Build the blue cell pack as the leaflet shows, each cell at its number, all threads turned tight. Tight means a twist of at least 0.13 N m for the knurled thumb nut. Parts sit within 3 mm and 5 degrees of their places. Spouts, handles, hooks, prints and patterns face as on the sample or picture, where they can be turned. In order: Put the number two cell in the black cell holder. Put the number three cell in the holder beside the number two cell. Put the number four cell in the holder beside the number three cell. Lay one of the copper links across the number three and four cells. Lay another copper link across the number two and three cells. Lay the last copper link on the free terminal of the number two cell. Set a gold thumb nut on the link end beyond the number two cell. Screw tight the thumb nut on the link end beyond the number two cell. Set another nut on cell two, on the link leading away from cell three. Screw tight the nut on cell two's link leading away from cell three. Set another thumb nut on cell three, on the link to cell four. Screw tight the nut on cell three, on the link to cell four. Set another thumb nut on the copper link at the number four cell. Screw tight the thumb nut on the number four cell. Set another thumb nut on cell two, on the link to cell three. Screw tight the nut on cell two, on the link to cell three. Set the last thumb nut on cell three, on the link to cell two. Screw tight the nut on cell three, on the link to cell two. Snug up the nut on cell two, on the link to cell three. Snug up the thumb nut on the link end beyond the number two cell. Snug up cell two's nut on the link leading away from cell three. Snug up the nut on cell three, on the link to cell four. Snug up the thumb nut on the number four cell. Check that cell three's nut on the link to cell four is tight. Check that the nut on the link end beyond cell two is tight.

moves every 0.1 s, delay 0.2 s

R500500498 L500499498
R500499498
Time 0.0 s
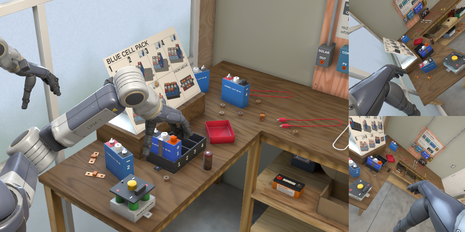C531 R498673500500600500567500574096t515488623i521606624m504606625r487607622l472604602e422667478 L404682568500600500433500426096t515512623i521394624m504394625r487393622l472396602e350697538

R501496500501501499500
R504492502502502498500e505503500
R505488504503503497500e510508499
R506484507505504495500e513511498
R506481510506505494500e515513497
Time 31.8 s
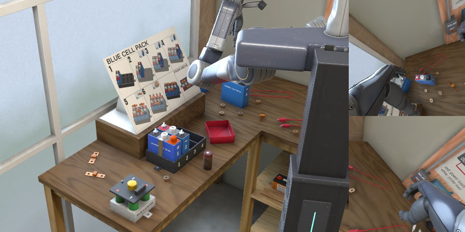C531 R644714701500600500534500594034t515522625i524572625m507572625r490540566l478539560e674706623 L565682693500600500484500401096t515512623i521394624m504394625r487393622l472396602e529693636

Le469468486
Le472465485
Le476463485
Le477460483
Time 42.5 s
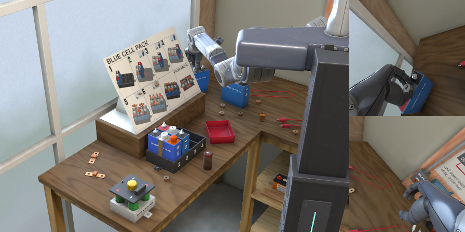C531 R644714701500600500535500594034t515522625i524572625m507572625r490540566l478539560e674706623 L530740745501600500507500400015t515468624i524439625m506436625r490457556l478458551e555696646

Le512490506
Le509491505
L501498498
L501497498
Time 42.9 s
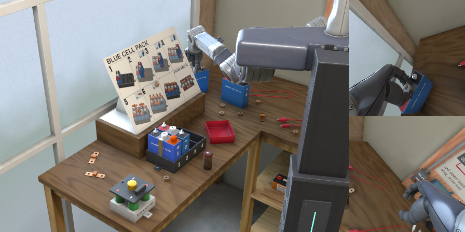C531 R644714701500600500535500594034t515522625i524572625m507572625r490540566l478539560e674706623 L530740745501600500507500400015t515467624i524439625m506436625r490457556l478458551e561693648

L501496498
L501494498
L501491498
L501488499
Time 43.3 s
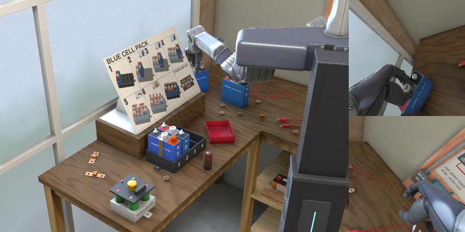C531 R644714701500600500535500594034t515522625i524572625m507572625r490540566l478539560e674706623 L530740745501600500507500400015t515467624i524439625m506436625r490457556l478458551e563692649

L501484499
L501479498
L501472498
L501467498501498500500
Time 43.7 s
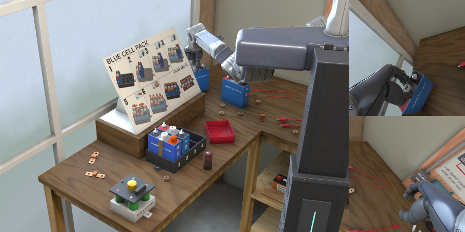C531 R644714701500600500535500594034t515522625i524572625m507572625r490540566l478539560e674706623 L530737745501600499507499400015t515467624i524439625m506436626r490457556l478458551e563691649

L502462497501495500500
L504459495500492500500
L506453492500489501500
L509451488500486501500e518489504
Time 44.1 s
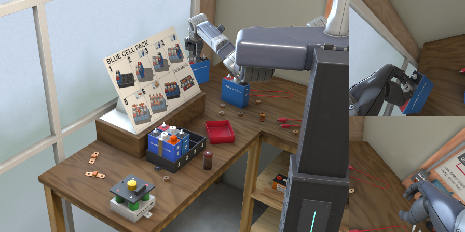C531 R644714701500600500535500594034t515522625i524572625m507572625r490540566l478539560e674706623 L531725745501600500512500401015t515467624i524439625m506436626r490457556l478458551e565689650

L513454483500484500500
L517459478500482500500
L522466473500481500500t501474490m499517492
L525474468499481500500
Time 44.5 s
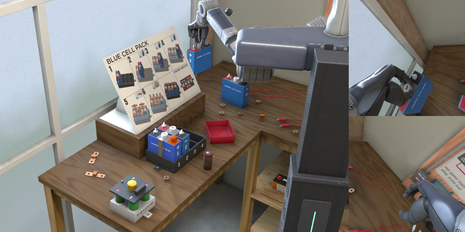C531 R644714701500600500535500594034t515522625i524572625m507572625r490540566l478539560e674706623 L535707740501600501533500406015t515467624i524439625m506436626r490457556l478458551e573687651

L526483464499481500500
L526489461499480500500
L524494458499480501500
L520497456499481501500
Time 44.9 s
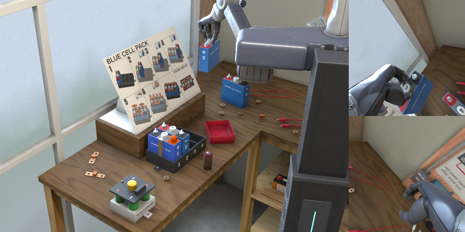C531 R644714701500600500535500594034t515522625i524572625m507572625r490540566l478539560e674706623 L545698726501600501559500419015t515467624i524440625m505436626r490457556l478458551e584691647

L514500454499481500500e519517481
L507501453499481500500e516515482
L501501452499481500500e515513483
L495501452498481501500e515510484
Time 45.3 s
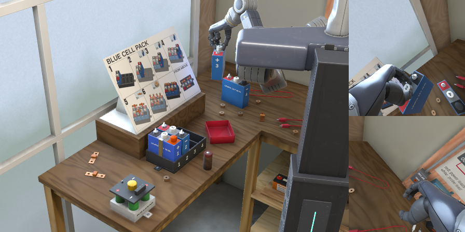C531 R645714701500600500535500594034t515522625i524572625m507572625r490540566l478539560e674706623 L553698708501600501580500439014t515467624i523440625m505436626r490457556l478458551e594699639

L489501453498480501500e519504485
L485501453499480500500e524497486
L482501454499481500500e525493487
L480501455498481501500e524489490
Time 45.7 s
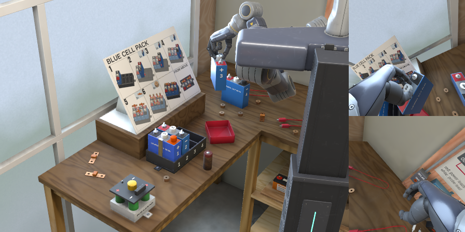C531 R644714701500600500535500594034t515522625i524572625m507572625r490540566l478539560e674706623 L550700688501600502594500465014t515467624i523440625m505436626r490457556l478458551e601703631

L477501456498481501500e519489494
L475502457498481501500e507496498
L474501458498481501500e500498502
L473501458499480500500e501495505
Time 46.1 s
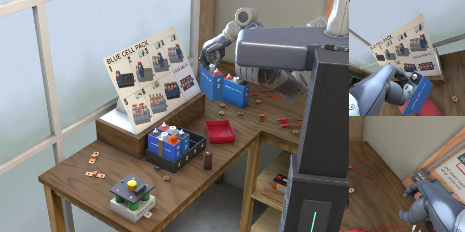C531 R645714701500600500535500594034t515522625i524572625m507572625r490540566l478539560e674706623 L542701672501600502599499489014t515467624i523440625m505436626r490457556l478458551e611700627

L474501458499480500500t501474489i498511496m501517491e498496507
L474502458499481501500e492501507
L473505458499483501500e487505508
L474509459499485500500e486509506
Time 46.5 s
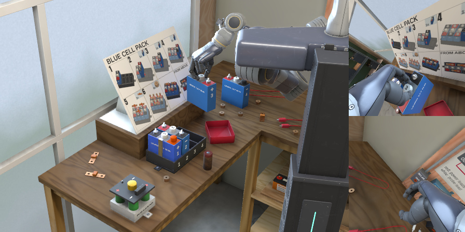C531 R644714701500600500535500594034t515522625i524572625m507572625r490540566l478539560e674706623 L529703652501600501597499523015t514468624i524440625m506436626r490457556l478458551e610699628

L477515462499488500500e487512501
L480520467500491500500e489516496
L484523474500494500500e492518491
L489523481e496516488
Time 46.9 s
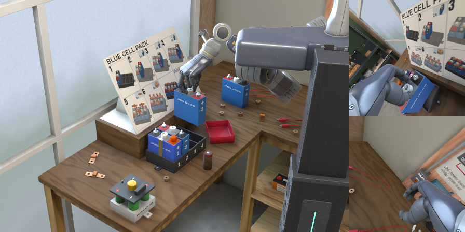C531 R644714701500600500535500594034t515522625i524572625m507572625r490540566l478539560e674705623 L518710635501600500591499542015t514467624i524440625m507436626r490457556l478458551e604702630

L494521488500499501500e500513485
L498516493500499501500e502511487
L500508496e501506492
L501503497e501502497
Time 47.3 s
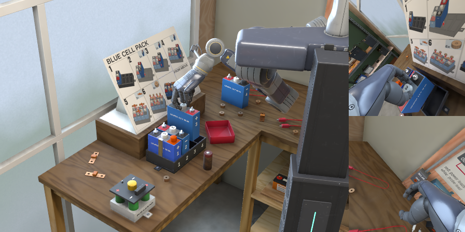C531 R644714701500600500535500594034t515522625i524572625m507572625r490540566l478539560e674706623 L514721628500600501589499546015t514467624i524440625m507436626r490457556l478458551e602710624

hold
hold
hold
L501496499t503474489i498510496m498518491
